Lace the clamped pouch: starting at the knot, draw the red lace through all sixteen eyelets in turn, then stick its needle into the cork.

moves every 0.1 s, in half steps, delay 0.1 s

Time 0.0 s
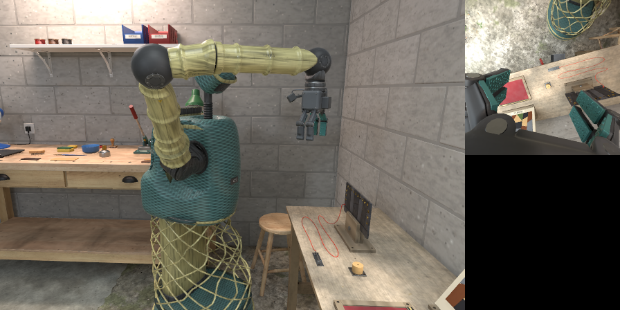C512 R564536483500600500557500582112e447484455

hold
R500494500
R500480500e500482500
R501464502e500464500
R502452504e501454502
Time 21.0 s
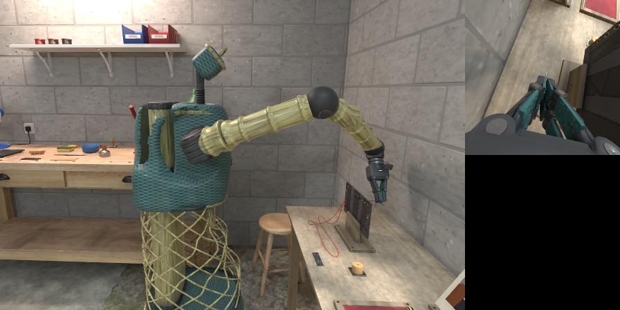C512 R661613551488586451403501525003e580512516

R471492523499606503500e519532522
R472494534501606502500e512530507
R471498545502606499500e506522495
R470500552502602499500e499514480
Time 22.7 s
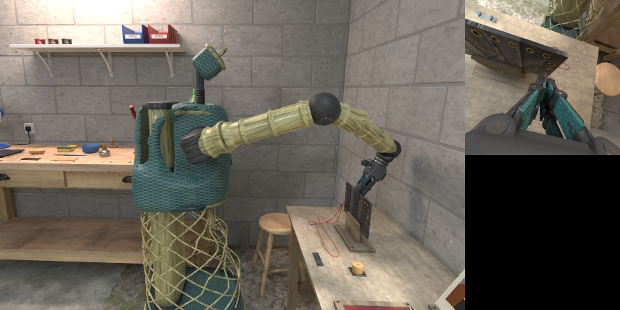C512 R647612568452588503505500600003e579515510

R491500504
R490500503500500500500
R489502501501500506500
R489504501502500513500
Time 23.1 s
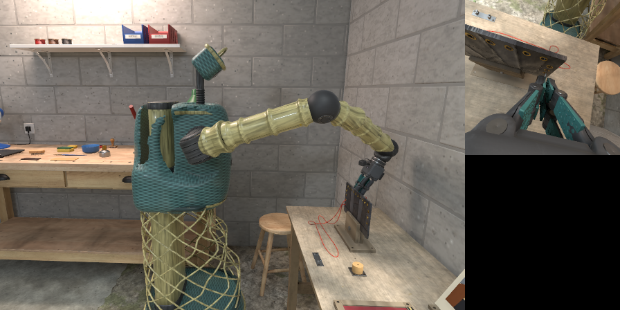C512 R645612569453588503506500600003e578514509

R489506501502500521500
R492506502502500526500
R494508501501500529500
R491508500501500533500
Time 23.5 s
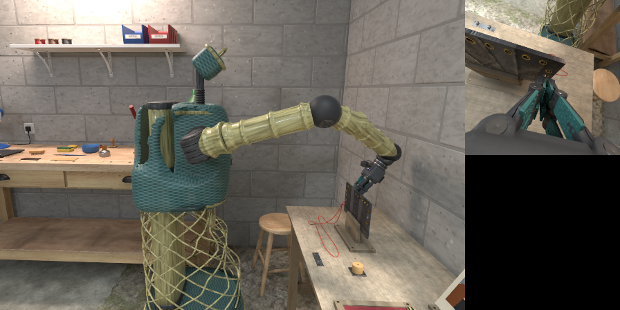C512 R643614569440580504506499600003e582521513

R492506502502500532500e523554524
R495504503501500520500
hold
hold
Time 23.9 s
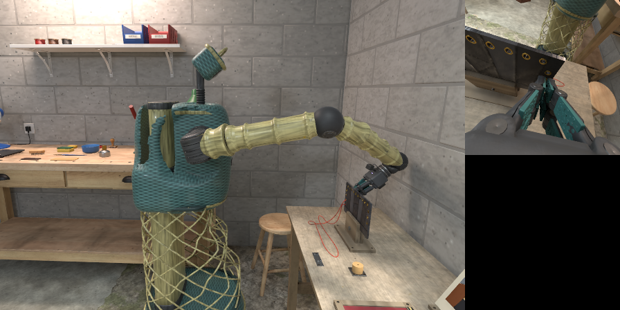C512 R642615569426567505506500600003e585528517

hold
R500500500500500500512
hold
hold
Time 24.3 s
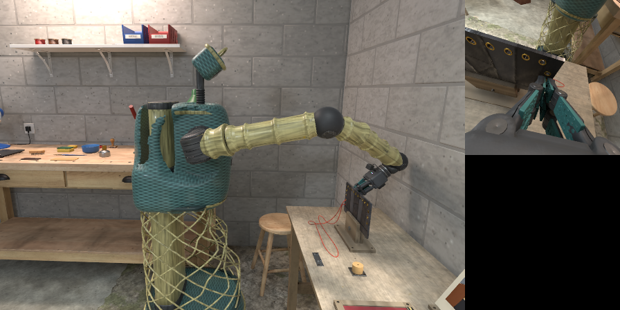C512 R641615569426568505506500600008e585528517

hold
R503500501
R511498499499500494500
R521496498498500487500
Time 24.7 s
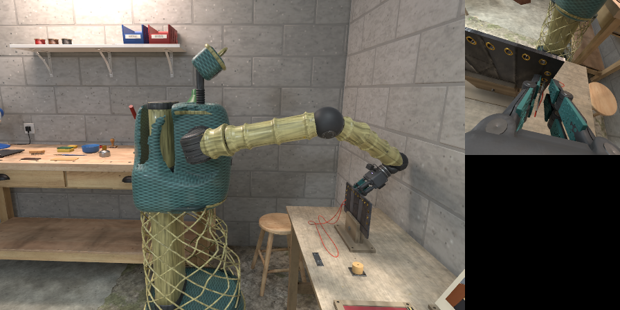C512 R642615569427568505506500600018e585528517

R533504499499500480500
R544516499498498474500
R541524498498498472500
R533528499498500474500e493494490
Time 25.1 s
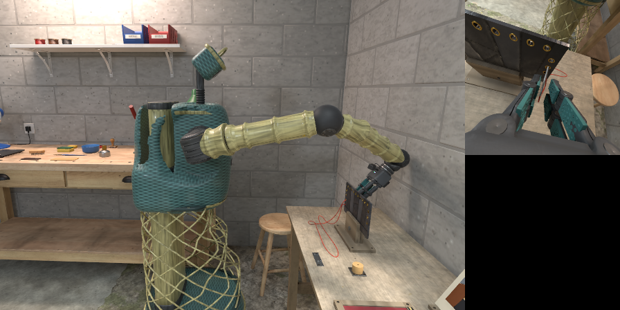C512 R650617569438579503506500600018e585526518

R513528500500500482500
R497526499
R496514500498500496500
R498504501
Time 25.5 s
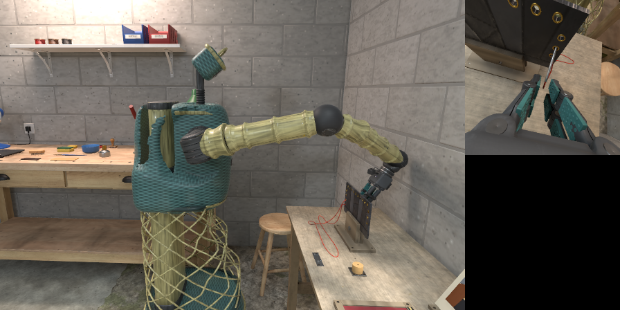C512 R652623568447585503505500600018e585526517

hold
hold
hold
hold
R499498503
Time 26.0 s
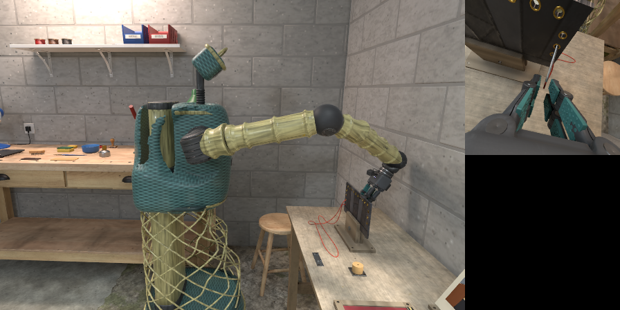C512 R652623568447585503506500600018e584526517

R501498502501502502482
hold
hold
hold
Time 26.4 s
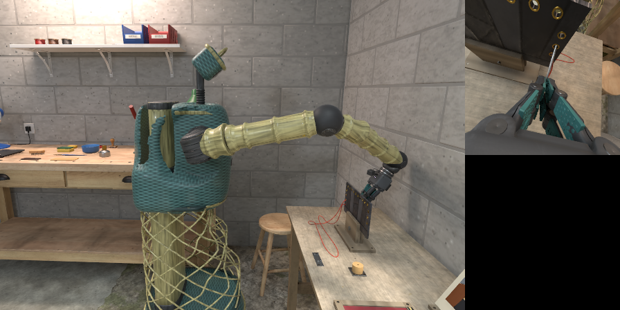C512 R652623569447585503506500600003e585526517

R501498502501500497500
R498486501500500482500
R496474500498500468500
R487466500498500459500e453420449
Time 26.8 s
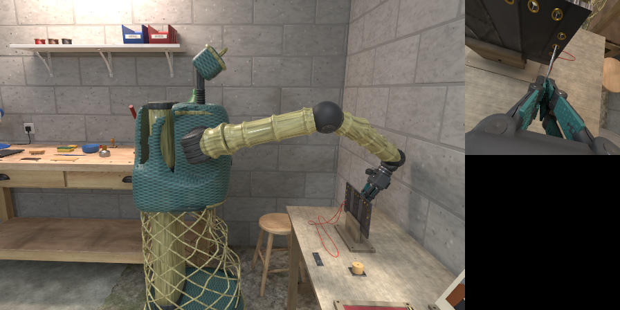C512 R652621568458591503506500600003e581518513

R477466502497500457500e447418446
R468470502499500461500
R462476503499500465500
R462484503500500473500
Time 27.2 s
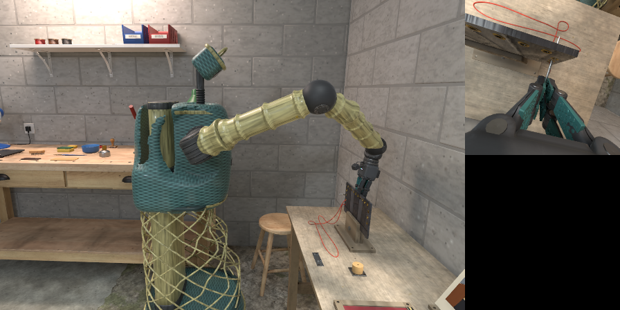C512 R646615569487599501506500600003e569501503

R466490503500500482500
R479496502
R489500501
hold
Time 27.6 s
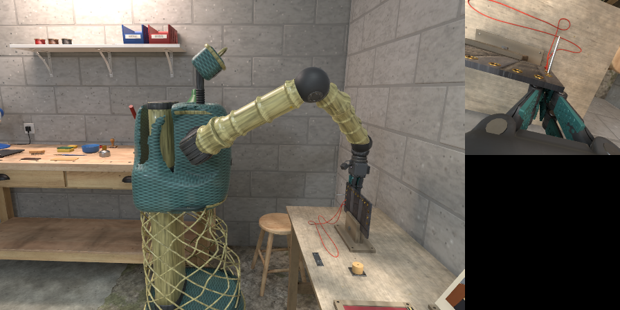C512 R640613569495600501506500600003e565495501

R500500500500500500512
hold
hold
hold
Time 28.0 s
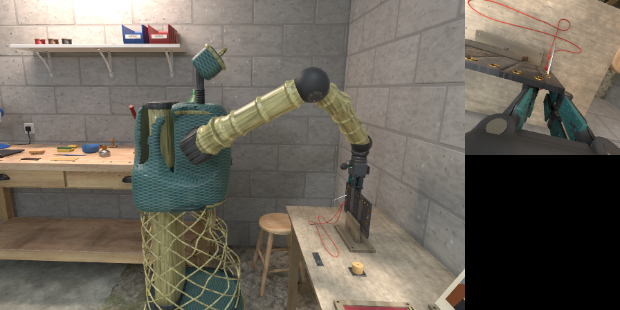C512 R640613569496600501506499600018e565495500

R500496500
R503476501e493496495
R504452500e488488493
R506432499e482476495
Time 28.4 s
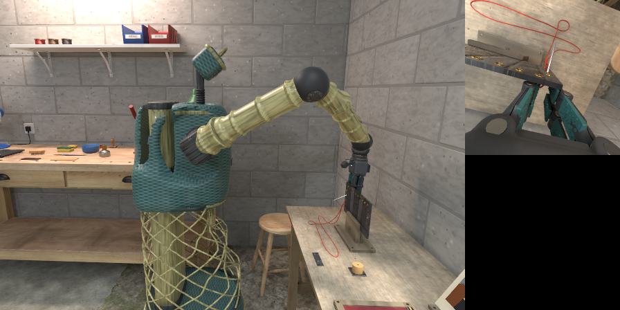C512 R641608569495600501506499600018e563494499

R506424499e479470499
R492432502499500498500e475468494
R470446503498500496500
R437470504499500494500
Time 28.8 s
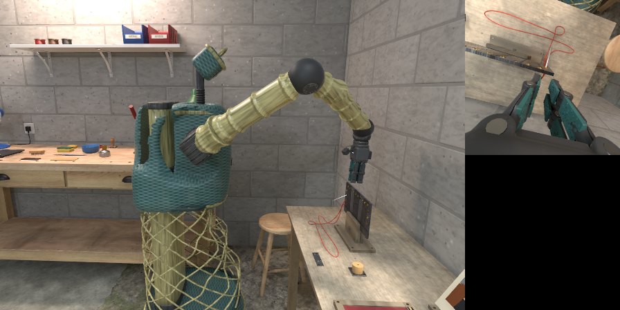C512 R639594569497600500506500600018e557486498

R416492505501500493500e451464473
R422510505499500494500e463476478
R445526502498500496500
R475544503
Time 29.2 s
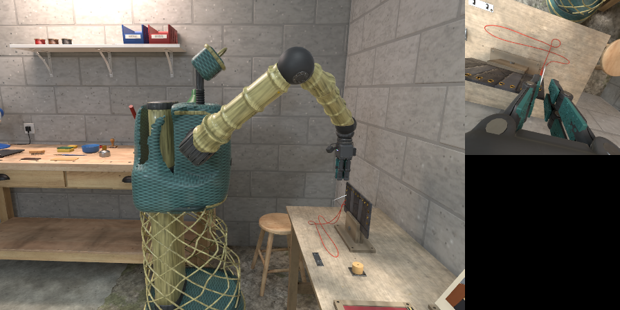C512 R623595570502600500506500600018e549480494

R497556504
R507562501e529528506
R509560500502500499500e529530504
R506552499e523524506
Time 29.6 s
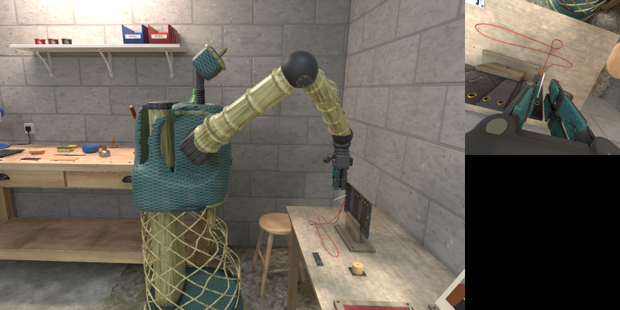C512 R624608570502600500506500600018e555485496

R504540500e519518506
R503522501e511512504
hold
hold
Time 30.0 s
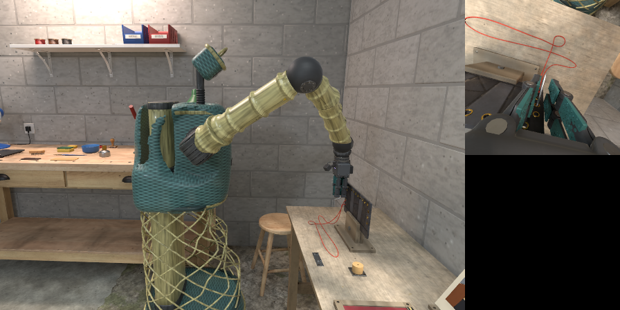C512 R624614570502600500506499600018e557488497

hold
R504500500498500501490
R507500501
R507500501
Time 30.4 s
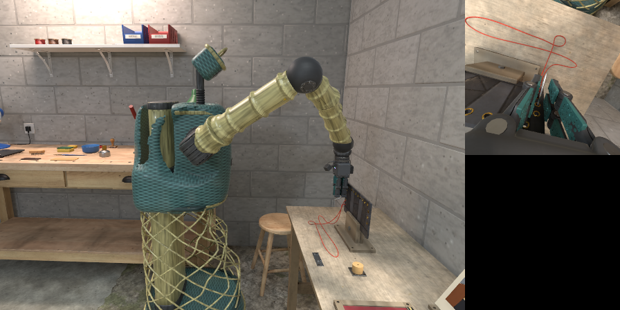C512 R625614570502600500506500600006e558488497

R504500500500498500494
hold
R501500502
hold
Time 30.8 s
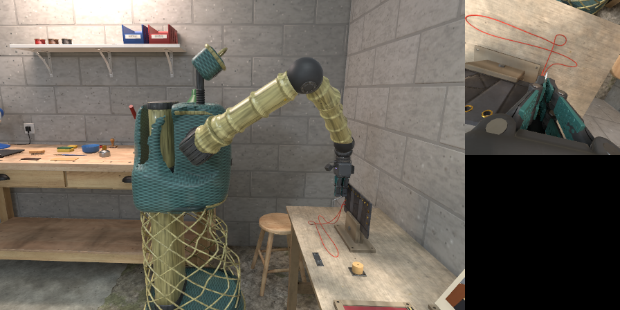C512 R626614570502600500505500600003e558488497

hold
R496500500501500506500
R488500499501500515500
R475502499501500524500
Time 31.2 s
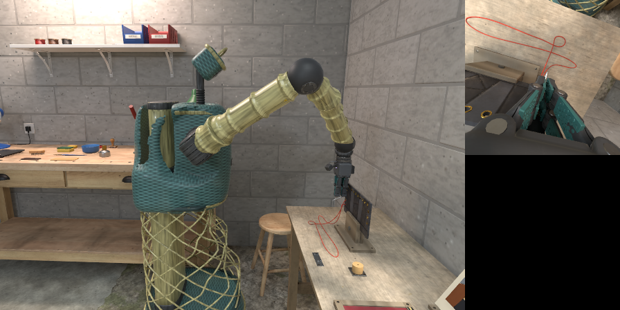C512 R625614570497600500505500600003e559489497

R460500500500494531500e512528488
R435488485495460536500e507526483
R417478467492424539500e503516488
R424476459488406535500e504504500
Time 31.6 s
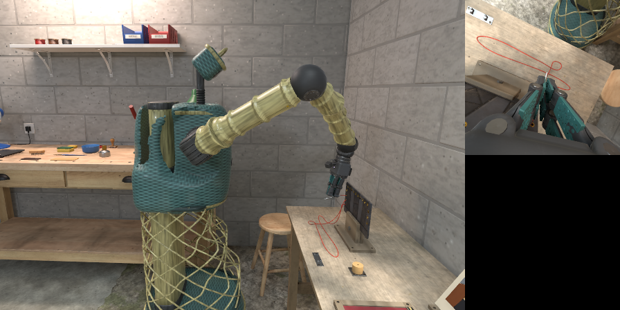C512 R611612566473596492476501597003e560494493

R442482459486400527500e506496513
R461486461485398520500e502486519
R474488464486396513500e496482515
R488490470488396508500e491478509
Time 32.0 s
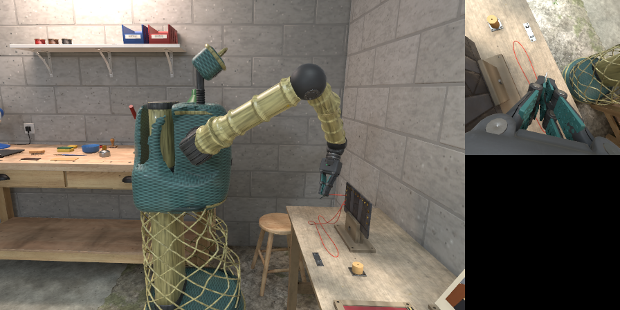C512 R602609558476589462415500553003e560492495

R499490480492394502500e485478501
R513490494496394500500e480480492
R523492506497394499500e478486482
R528492517499396498500e474494470
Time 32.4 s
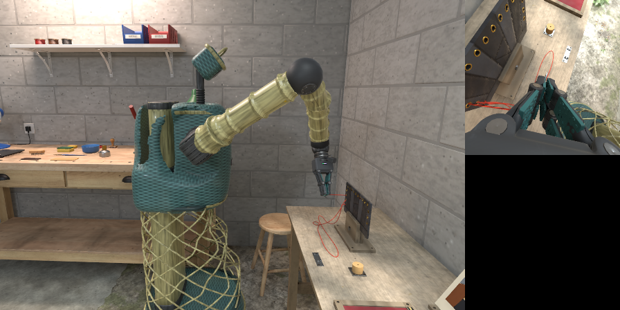C512 R604607555511587452403499476003e556488494

R530494525502396499500e470500457
R531498536503394501500e470508452
R531502545503396501500e473516449
R531502550503402501500e476522451
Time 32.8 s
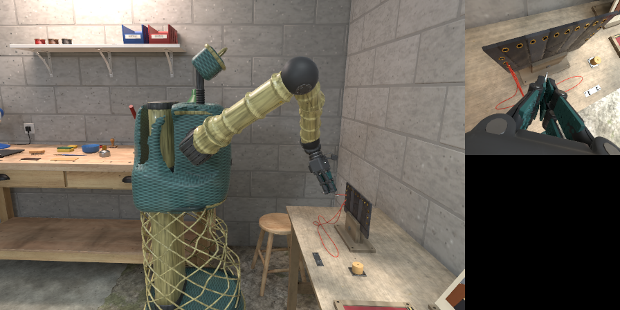C512 R611607563540588474449498414003e550490485

R530502548504414503500e483524455
R533500531505440502500e488518470
R532500516504468500500e495510485
R520500508502486499500e499508494
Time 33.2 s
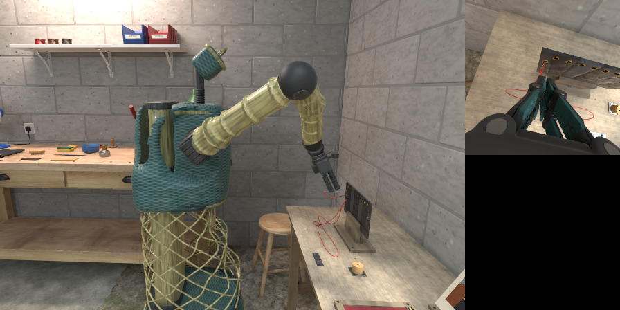C512 R618607570546589496493500400003e548493479

hold
R500498500
hold
hold
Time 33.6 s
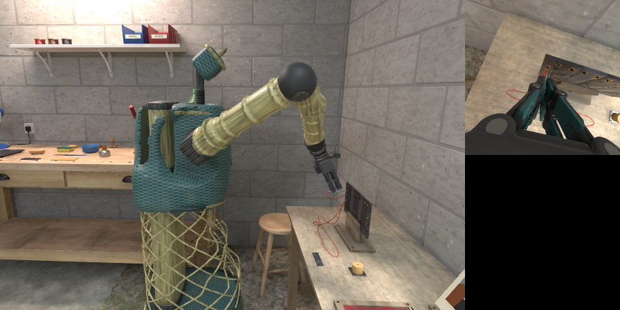C512 R619607570546589497495500400003e548493479

hold
R503500501
R508498503501502502500
R512498501500502500500
R512500501500500496500
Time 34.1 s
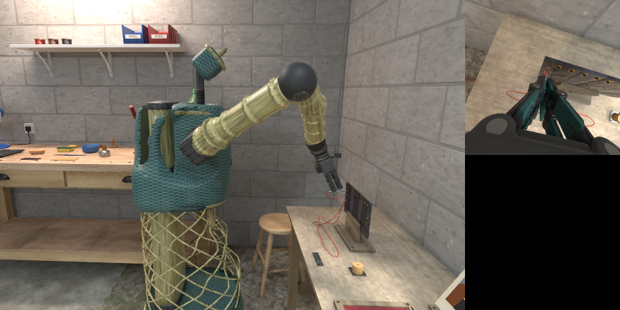C512 R620607570546589497494500400003e549493479

R511502499500500491500
R509504500499500485500
R509506500498500479500
R509506500498500474500e510522493
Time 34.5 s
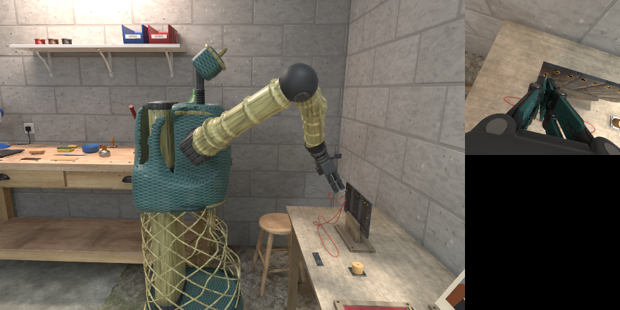C512 R623608570555583497494500400003e550495479

R509506500499500470500e514532489
R509506500498500468500
R507504501499500471500
R504502503498500483500
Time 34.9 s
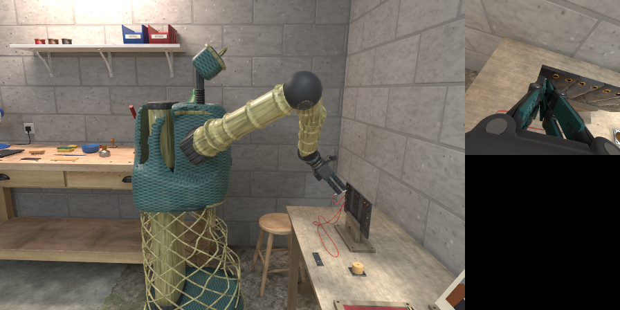C512 R625609570572569496494500400003e553501478

hold
R498500501500500500500
R498500501
R500500500500500500512
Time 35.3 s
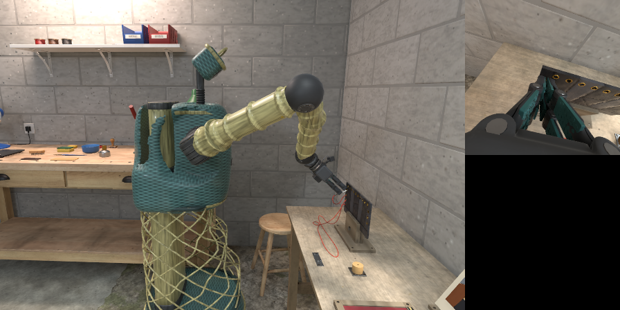C512 R625609570574567495494500400003e553502478

hold
hold
hold
R496498502501500502500
